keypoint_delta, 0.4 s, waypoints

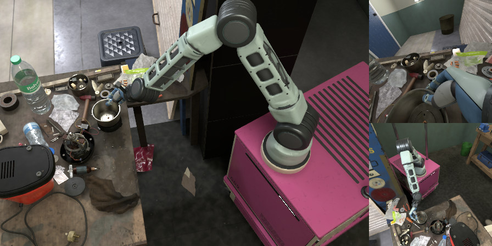R -299 1209 870, -74 60 -28, -9 33 94, 0, tips 13 32 104, 17 44 105, 3 46 105, -10 44 102, -23 42 92. Camera 1274, 0 84 54, 100 0 0

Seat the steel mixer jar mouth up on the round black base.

R500500500501498496500501505t500497500i500503500m500503500r500504500l500504500
